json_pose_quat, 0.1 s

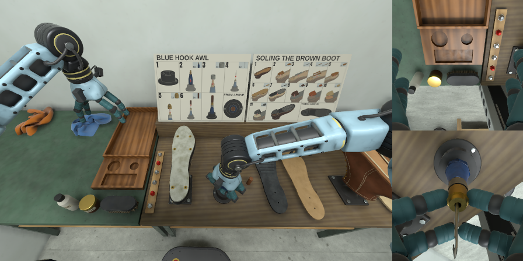R 339 -89 95, 0 0 -100, -69 -72 0, 13, tips 19 -14 109, 19 15 109, -19 8 105, -19 -8 105. L 497 313 286, 0 0 -100, 0 -100 0, 112, tips 19 66 131, 19 -66 131, -19 -66 131, -19 66 131. Base. Camera 133 3 625, 67 1 -74, 2 -100 0
{"right": {"position": [0.339, -0.089, 0.095], "rotation": [0.001, 0.929, -0.371, -0.002], "gripper": 0.013, "thumb": [0.019, -0.014, 0.109], "index": [0.019, 0.015, 0.109], "middle": [-0.019, 0.008, 0.105], "ring": [-0.019, -0.008, 0.105]}, "left": {"position": [0.497, 0.313, 0.286], "rotation": [0.001, 1.000, 0.000, -0.001], "gripper": 0.112, "thumb": [0.019, 0.066, 0.131], "index": [0.019, -0.066, 0.131], "middle": [-0.019, -0.066, 0.131], "ring": [-0.019, 0.066, 0.131]}, "base": [0.000, 0.000, 0.000]}

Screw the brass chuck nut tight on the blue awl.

{"right": {"position": [0.349, -0.084, 0.095], "rotation": [-0.001, 0.760, -0.650, 0.001], "gripper": 0.000, "thumb": [0.019, -0.010, 0.106], "index": [0.019, 0.007, 0.104]}, "left": {"rotation": [0.000, 1.000, 0.000, -0.001]}}
